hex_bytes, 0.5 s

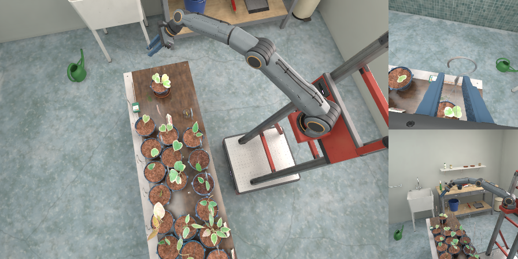R -256 1060 807, -71 68 -18, -24 0 97, 34. Camera 1543, -1 95 31, 100 1 0

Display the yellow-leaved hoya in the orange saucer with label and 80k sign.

4F77B05C36F565A930AB5
